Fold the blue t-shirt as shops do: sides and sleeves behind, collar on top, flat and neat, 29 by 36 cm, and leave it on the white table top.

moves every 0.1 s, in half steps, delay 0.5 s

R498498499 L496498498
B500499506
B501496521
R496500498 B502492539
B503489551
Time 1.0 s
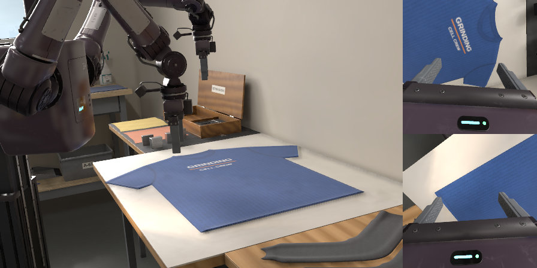C513 R480576550500600500504500600110e443461496 L501544661500600500504500600110e425468656

B504488553
R498498496 B503490547
B502493533
B501497515
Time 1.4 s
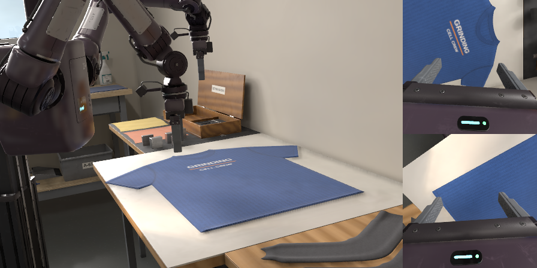C513 R480576553500600500500500600110e445461496 L497544665500600500500500600110e422468656

hold
L500498497
hold
hold
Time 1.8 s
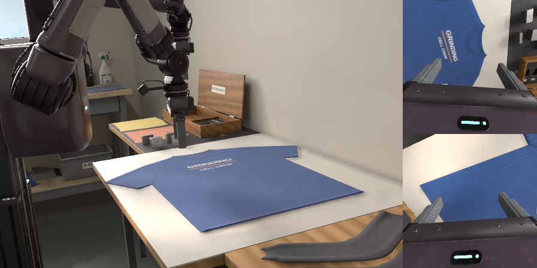C513 R481576562500600500485500599110e454461501 L480544675500600500485500599110e408468656

hold
R505504491500508500460 L492510497500508500460
R511510483500516500460 L487522494500516500460
R515512478500520500460 L485528493500520500460
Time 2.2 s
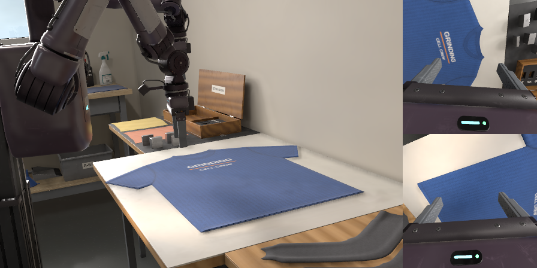C513 R481576563500600500484500599110e456461502 L479544676500600500483500599110e405468656

R516514477500522500500 L483530492500522500500
R517516475501524498460 L482534493501524498460
R520516472501524498464 L481536492501524498464
R521516471500526500500 L479538491500526500500
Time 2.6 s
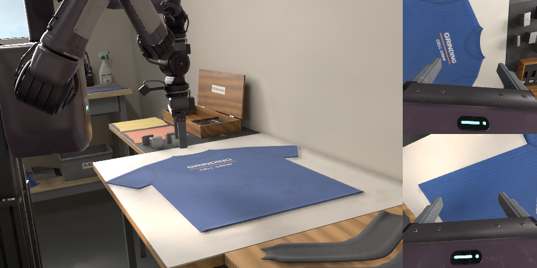C513 R481577562500600500488500599110e456461502 L478546676499600500487500599110e405468656

R521518471500528500500 L481540492500528500500
R522518472500530500500e527522483 L478542493500530500500
R524520470500530500500e534530473 L476544491500530500500
R523520467500532500500e536534467 L477546490500530500500
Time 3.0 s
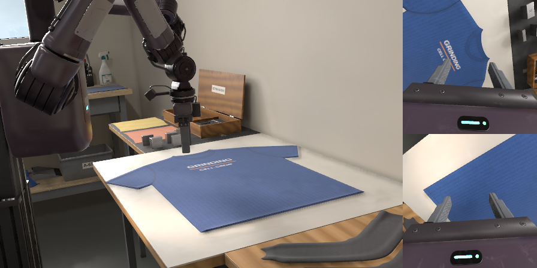C513 R486580557500600500505500600070e459463499 L475553675500600500505500600067e401471659

R525520466500532497500e535536466 L477546490500532500500
R526520467500532497500e532538466 L476546491501534498500
R525520469500532500500e529540467 L475546493501532498500
R523520467500532500500e528542468 L476546491500532500500
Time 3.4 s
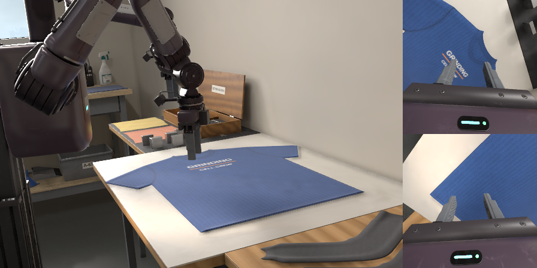C513 R491584551499600500527500596053e464467495 L471563673500600500527500596053e398474662

R523522467500532500500e526542467 L476546491500532500500
R525522469500532500500e523542467 L476546491500532500500
R525520469501532498500e519542469 L478544493500530500500
R522518469501530498500e516542470 L478542493501530498500
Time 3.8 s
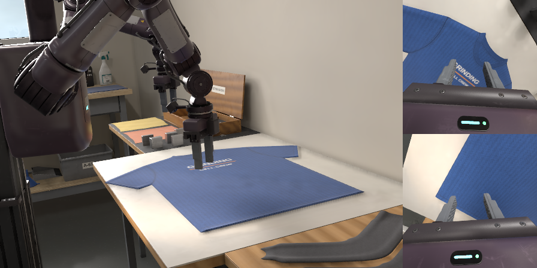C513 R496589545500600500547500588053e471474487 L467572672500600500547500588053e395477665

R521518471500528500500e514542473 L477540490501528498500
R520518472498526499500e514544476 L479538491500526500500
R520516475498526499500e511540476 L479538494502526501500
R520514475500524500500 L484534495502524501500
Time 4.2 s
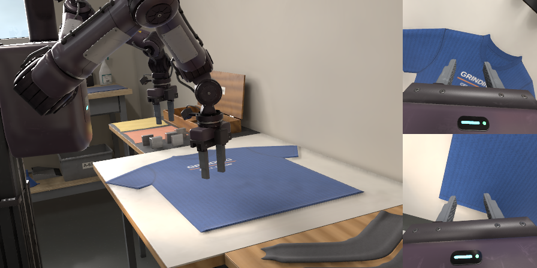C513 R502594537500600500570500572053e476483479 L461584670500600499570500572053e393480667

R516514477500522500500 L482532493500522500500
R515512478501520498500 L482528493498520499500
R511512480500518500500e504520488 L487524494501518498500
R506506487500510500500e505518494 L492512497
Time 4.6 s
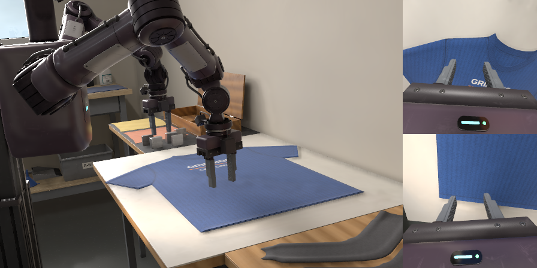C513 R507598531500600500583500556053e479492472 L457594669500600500583500555053e393482669

L495502496500502500500
L497498498
L497498500500500500500
hold
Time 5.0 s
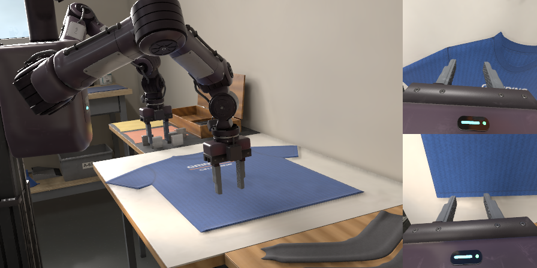C513 R511601527500600500591500541053e480497469 L454601668500600499591500541053e394484670

hold
hold
L498496496
L497496495
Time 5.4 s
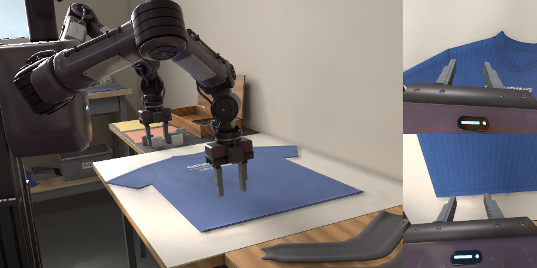C513 R512602526500600500592500538053e480499467 L453602668500600500592500538053e394485670

hold
hold
hold
R498510499 L498510499
R500524497 L499522502
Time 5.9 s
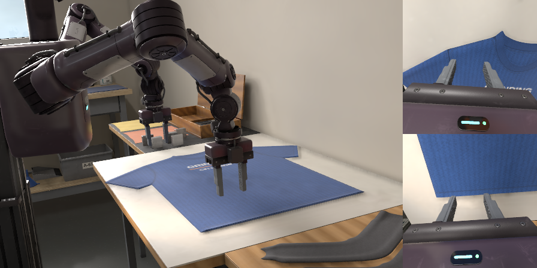C513 R512602526500600500592500538053e480499467 L453602668500600500592500538053e394485670

R500532497 L499532502
R500536497 L499536502e523522510
R500538497 L500536500
R500538497 L500536500
R498532499 L499532502
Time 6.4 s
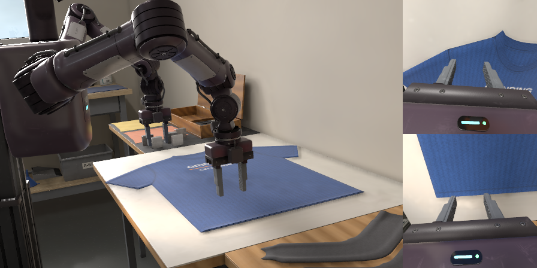C513 R512603526500600500592500538053e480499468 L453603668500600500592500538053e395485671

R498526499500502500500 L499526502
R498514499e504516501 L499514502
L498502499
hold
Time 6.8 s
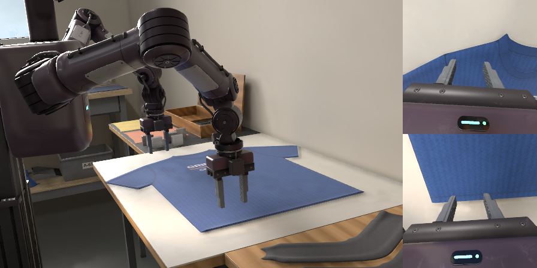C513 R512611526500600500592500538053e482504469 L453611668500600500592500538053e398490673

hold
hold
R498502499 L498500499
R500504497 L497502498
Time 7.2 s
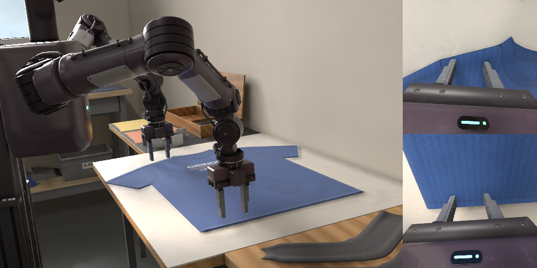C513 R512617526500600499593500538053e483507470 L454617669500600500592500538053e400494675

R500506497 L497502498
R498506499 L497502498
hold
L498500499
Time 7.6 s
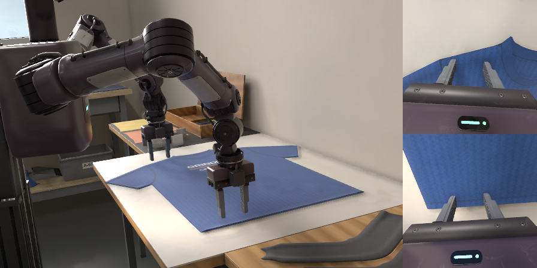C513 R512617526500600500593500538053e483508470 L454617669500600500592500538053e400494675

R500502497 L498502499
R500504497 L497504498
R497504498 L498504499
R497504498 L498502499
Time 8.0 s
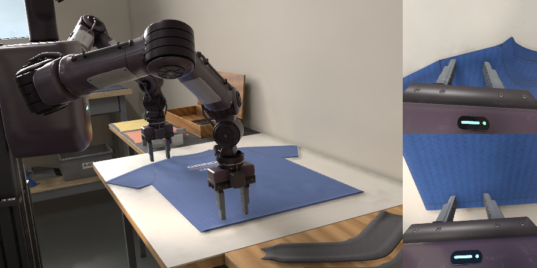C513 R512618526500600500593500538053e484508470 L454618669500600500592500538053e400495675

R500506497 L498502499
R500506497 L497502498
R498504499
R498504499 L497500498
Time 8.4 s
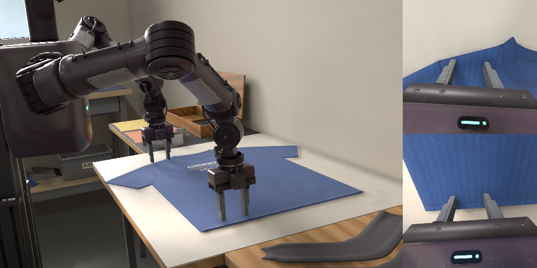C513 R512619526500600500593500538053e484509470 L454619669500600500592500538053e401496676

hold
hold
hold
R497504498 L498498499
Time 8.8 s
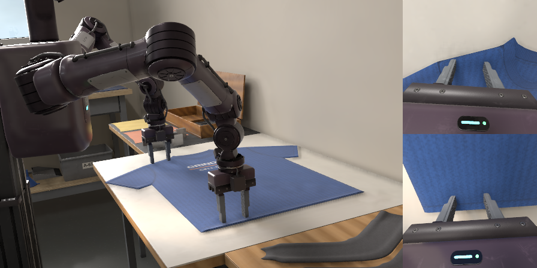C513 R512620526500600500593500538053e484510470 L454620669500600500592500538053e401496676

L498502499
L498504499
L498504499
hold
R498506499
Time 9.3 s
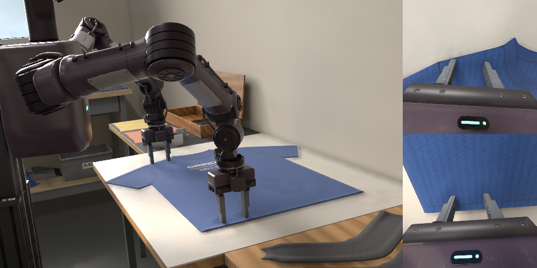C513 R512620526500600499593500538053e484510471 L454620669500600500592500538053e401497676

L498502499
hold
hold
hold
R497504498501500498497 L498502499500500500497
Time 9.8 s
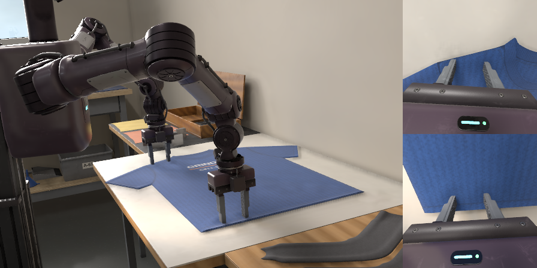C513 R512620526500600500593500538053e484510471 L454620669500600500592500538053e401497676

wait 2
R498506499500500500496 L496502499502500501497
hold
R497504498500500500497 L497502498500500500497
hold
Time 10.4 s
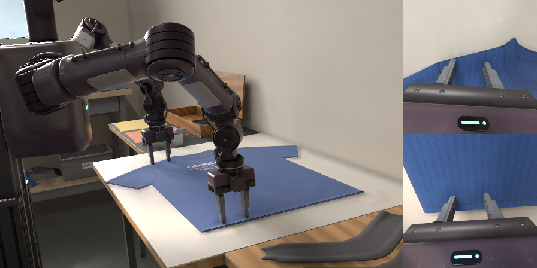C513 R512620526501600500593499538053e484510470 L454620669500600500592500538053e401497676

R497504498500500500497 L494502498500500500497
hold
R497504498500500500497 L494502498500500500497
hold
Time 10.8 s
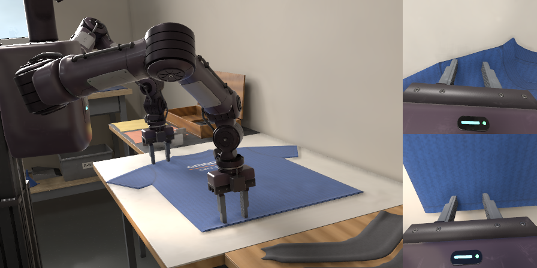C513 R512620526500600500593500538046e484510470 L454620669500600500592500538044e402497676

R497504498500500500497 L497504498500500500497
hold
R498504499502500501497 L497502498502500501497
hold
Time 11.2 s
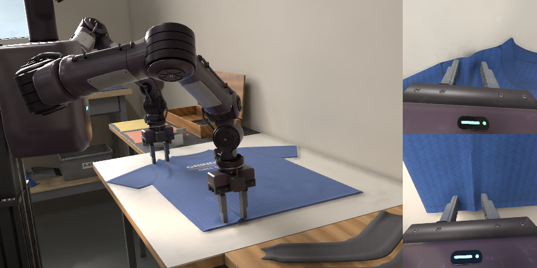C513 R512620526500600500593500538043e484510470 L454620669501600500592499538041e401497676

R498506496500500500497 L496502499500500500497
hold
R497504498500500500497 L496504499499500502497
hold
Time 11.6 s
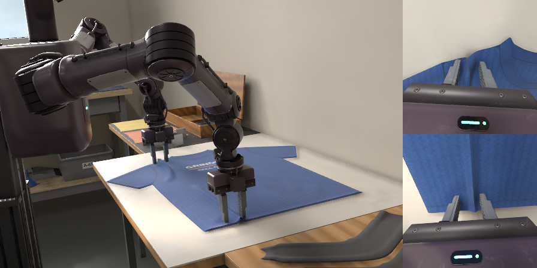C513 R512620526500600500593500538034e484510470 L454620669501600500592499538032e401497676

R497504498500500500497 L497502498500500500497
hold
R497504498500500500497 L494504498502500501497
hold
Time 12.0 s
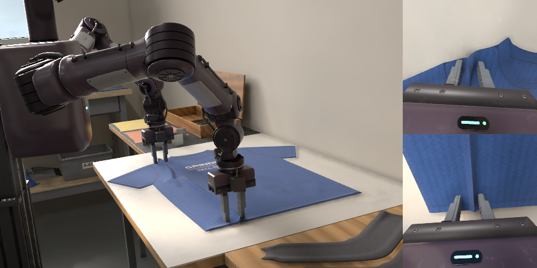C513 R512620526500600500593500538029e484510470 L454620669501600500592499538027e401497676

R498504496500500500497 L494504498500500500497
hold
R497504498500500500497 L496504499499500502497
hold
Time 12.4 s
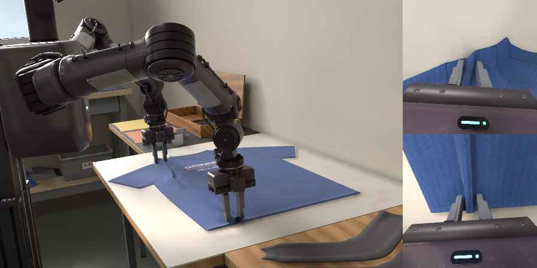C513 R512620526500600500593500538023e484510470 L454620669501600500592500538021e401497676

R498504499500500500497 L497504498502500501497
hold
R497506498500500500497 L494504498500500500497
R497504498
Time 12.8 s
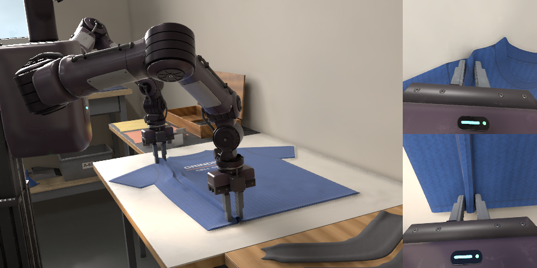C513 R512620526500600500593500538018e484510470 L454620669501600500593499538015e401497676

R497504498499500502497 L494504498500500500497
hold
R497504498500500500497
hold
